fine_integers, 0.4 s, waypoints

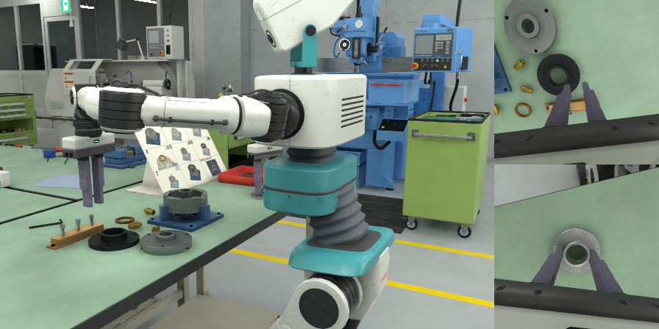R 347 -313 827, 0 0 -100, 35 94 0, 53. L 480 351 928, 0 0 -100, -1 100 0, 25. Base. Camera -457 1191 1256, 49 -85 -20, -86 -50 0
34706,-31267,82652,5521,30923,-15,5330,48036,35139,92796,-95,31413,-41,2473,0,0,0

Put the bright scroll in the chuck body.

34706,-31272,84002,5376,30920,32,4327,48017,35080,92790,-95,31413,-43,2473,15,-2,-7
